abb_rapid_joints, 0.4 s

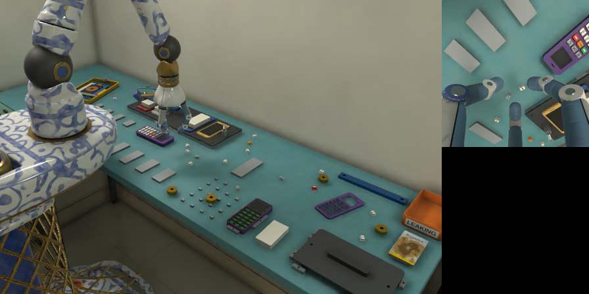R joints -3 25 -31 138 35 24 -75, 343 -124 899, 2 1 -100, 95 30 2, 38, tips 0 -27 146, 23 13 146, -24 14 146. Torso joints 582. Base. Camera -449 -952 1516, 67 54 -51, 63 -77 2
MoveAbsJ [-3.4,24.9,-30.6,137.7,35.2,24.0,-74.8], vmax, fine, tool0;
g_MoveTo 37.9;
Set_thumb [0.0,-26.7,146.4];
Set_index [23.4,13.2,146.4];
Set_middle [-23.8,13.5,146.4];
Set_torso [581.9];
Set_base [0.0,0.0,0.0];

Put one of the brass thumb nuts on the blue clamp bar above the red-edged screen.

MoveAbsJ [15.3,24.8,-31.0,138.2,33.8,24.0,-97.8], vmax, fine, tool0;
g_MoveTo 37.8;
Set_thumb [0.0,-26.8,146.3];
Set_index [23.6,13.3,146.5];
Set_middle [-24.0,13.6,146.5];
Set_base [-0.2,0.1,0.0];
